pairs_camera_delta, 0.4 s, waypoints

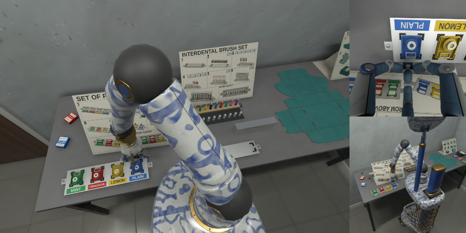R -173 174 779, 0 55 83, -95 -25 17, 12, tips 0 -20 133, 17 11 133, -2 1 130. Base. Head -10 57. Camera 798, 0 -55 -83

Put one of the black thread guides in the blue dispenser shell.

position x=-7 y=+9 z=+11 rotation rx=+0.1 ry=-1.0 rz=-0.9 grip=-12 thumb thumb_x=+0 thumb_y=+3 thumb_z=-1 index index_x=-4 index_y=-6 index_z=-3 middle middle_x=+0 middle_y=+0 middle_z=+0 | base forward=+0 left=+0 turn_left=+0.0
